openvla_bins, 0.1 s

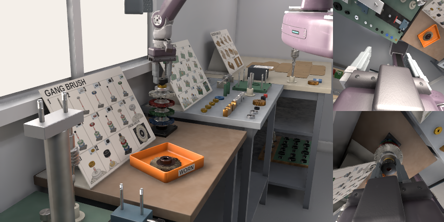R -18 -120 1390, -1 95 30, 89 -13 44, 40. L -45 -174 602, -1 96 29, 11 -29 95, 94. Base. Camera 497, 1 -96 -29

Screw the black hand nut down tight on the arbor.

128 128 128 127 167 140 83 128 128 128 128 128 128 255 128 128 128
